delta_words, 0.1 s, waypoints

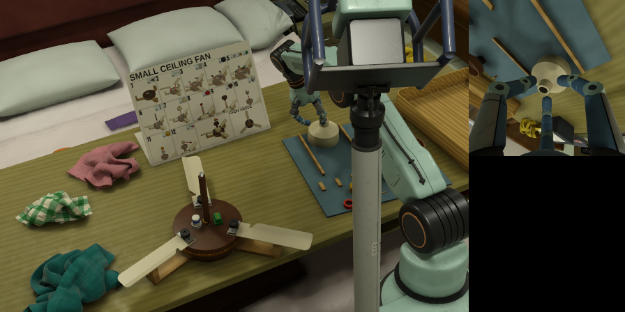R 189 1183 1541, 37 93 3, -55 19 81, 39, tips 0 -27 147, 24 14 146, -24 14 147. Base. Camera 1290, -4 65 76, 100 6 0

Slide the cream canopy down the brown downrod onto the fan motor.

R right 15 down 7 away 18 tipaway 1 tipright 3 close 1t500500500i500500501m500500500 B500500500
